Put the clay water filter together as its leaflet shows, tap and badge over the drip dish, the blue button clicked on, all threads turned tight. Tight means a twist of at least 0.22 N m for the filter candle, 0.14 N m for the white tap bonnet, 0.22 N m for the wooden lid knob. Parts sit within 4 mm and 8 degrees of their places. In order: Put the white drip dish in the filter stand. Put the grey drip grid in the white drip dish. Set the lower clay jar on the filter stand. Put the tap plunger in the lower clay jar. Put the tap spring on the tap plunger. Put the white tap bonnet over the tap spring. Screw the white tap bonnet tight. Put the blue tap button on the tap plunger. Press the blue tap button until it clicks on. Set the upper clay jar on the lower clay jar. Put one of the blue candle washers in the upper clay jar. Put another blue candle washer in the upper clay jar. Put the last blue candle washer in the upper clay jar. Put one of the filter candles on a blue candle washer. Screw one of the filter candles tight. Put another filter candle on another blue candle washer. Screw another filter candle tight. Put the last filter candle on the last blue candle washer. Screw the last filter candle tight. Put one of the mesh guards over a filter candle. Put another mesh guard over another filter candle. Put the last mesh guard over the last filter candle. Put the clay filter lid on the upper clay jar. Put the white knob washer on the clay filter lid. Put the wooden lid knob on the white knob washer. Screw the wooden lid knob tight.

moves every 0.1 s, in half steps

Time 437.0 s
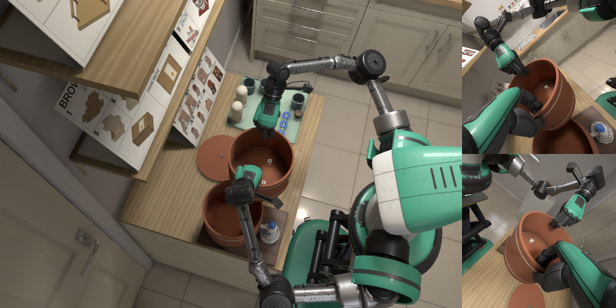C564 R529794416501600501470501405003t515540623i522558625m505558625r490542556l478541551e612767463 L513793366500600500469500405003t516459624i524441625m506441625r490457555l478458551e529798287

R439494419e434476465 L439494419500498500500
R438494421e432482460 L441494421t502471485i497515494m499515493
R439494422e431484456 L441494421499500501500e506484455
R441496424e434486453 L442496422e506478455
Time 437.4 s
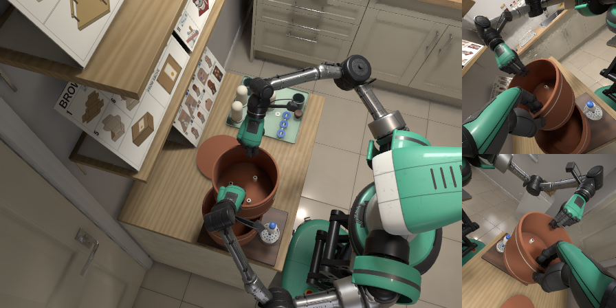C564 R516794400501600500470501405003t514541623i522558625m505558625r490543556l478541551e598763455 L500794349500600500470500405003t516459624i523441625m506441626r490457555l478458551e530798278

R448496431e442488453 L446494429e507478462
R458498441e452492458 L456498439
R472500460e467498470 L473502459
R484502479e480502483 L486502477
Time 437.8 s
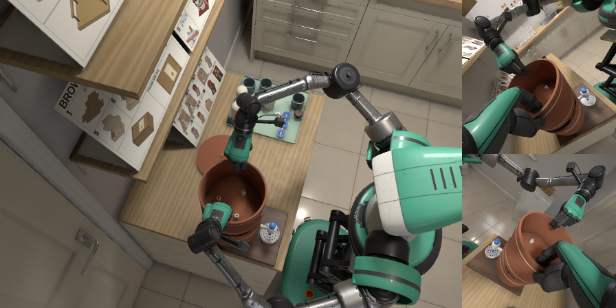C564 R507796389501600500470501405003t514541623i522559625m505558625r490543556l478541551e587762446 L491795338500600500470500405003t516459624i523441625m506441626r490457555l478458551e531795272

R496500493e494502494 L497500492
R501496499e497500497 L503496497
Re503498500 L504494499
R504492499
